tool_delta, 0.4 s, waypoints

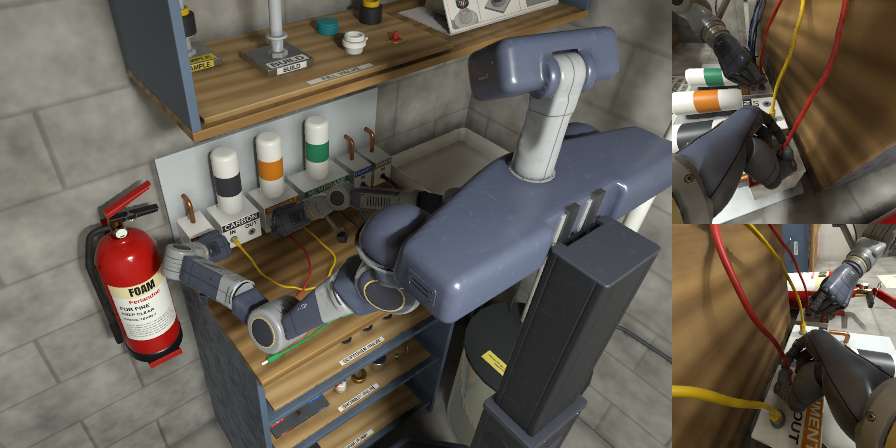R -149 974 1124, -44 69 58, -80 0 -61, 0, tips 19 38 104, 20 52 104, 6 45 62, -11 43 56, -22 42 51. L -321 969 1008, -41 68 60, -83 0 -56, 2, tips 22 -34 108, 19 -56 107, 6 -44 63, -10 -43 56, -22 -42 51. Base. Camera 1040, 1 65 76, 100 -1 0

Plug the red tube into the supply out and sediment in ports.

R498499496500500500501t499496503i498508503m500500509r501498508l501498506 L501501502499500500503t500502500i500498500m500500500r500500500l500500500 B500500500
